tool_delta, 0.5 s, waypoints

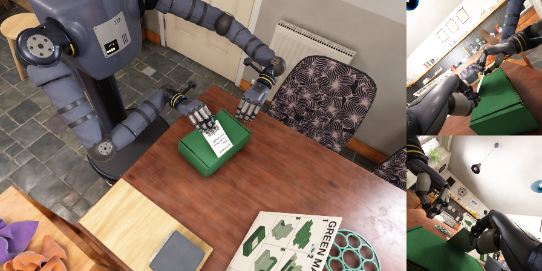R 72 725 505, 61 48 -63, 33 -88 -35, 0, tips 16 42 123, 21 53 125, 4 54 125, -13 52 121, -28 52 109. L 183 736 567, -29 86 -41, 51 50 70, 0, tips 14 -48 122, 22 -51 126, 5 -50 125, -13 -50 122, -27 -53 109. Base. Camera 1612, 5 84 54, 100 -6 0

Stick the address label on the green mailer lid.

R498460501510500500500t501507497i500494498m501498499r500500500l500500500 L503450541t505476486i497519491m500508496r500500500l500500500 B500500500
